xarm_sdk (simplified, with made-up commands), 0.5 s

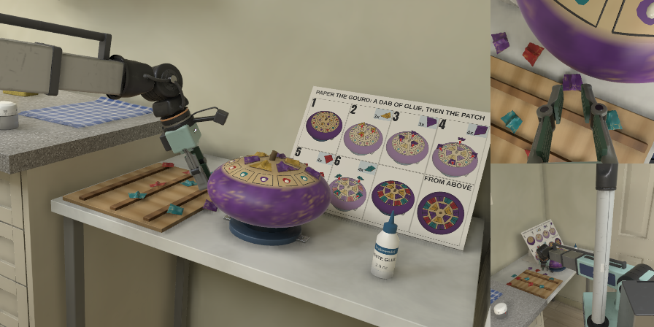R 629 475 871, 44 6 -89, -9 -99 -11, 24. Base. Camera 683 -514 1215, 3 96 -29, 100 -1 8
arm.set_servo_cartesian([628.5, 475.5, 871.2, -172.8, -25.7, -8.2])
arm.set_gripper_position(213)
base.move(0.0, 0.0, 0.0)

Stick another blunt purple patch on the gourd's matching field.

arm.set_servo_cartesian([650.7, 478.5, 828.9, -172.5, -26.1, -9.4])
base.move(-0.1, 0.1, 0.0)
